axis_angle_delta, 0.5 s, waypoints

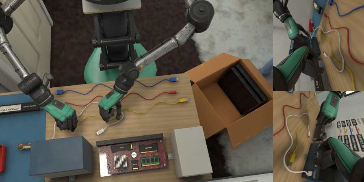R 635 -226 93, 57 -12 -81, 27 96 4, 16, tips 15 25 124, 15 69 126, 7 43 74, -10 40 66, -22 39 59. L 610 -51 68, 63 6 -78, -15 99 -4, 16, tips 15 -25 124, 15 -69 125, 7 -44 71, -10 -40 65, -21 -39 59. Base. Camera 883 12 1004, -37 5 -93, 13 99 0

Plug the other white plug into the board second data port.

right position: 0.7 9.7 -2.0; rotation: 0.00 -0.01 -1.00 25.9; gripper: 1.6; thumb: 0.0 0.0 0.0; index: 0.0 0.1 0.0; middle: 0.0 0.0 0.0; ring: 0.0 0.0 -0.1; little: 0.0 0.0 0.0
left position: 1.1 13.3 4.7; rotation: -0.09 0.30 -0.95 8.9; gripper: 1.6; thumb: 0.0 0.0 0.0; index: 0.0 0.0 0.0; middle: 0.0 0.0 0.3; ring: 0.0 0.0 0.0; little: 0.0 0.0 0.0
base: 0.0 0.0 0.0
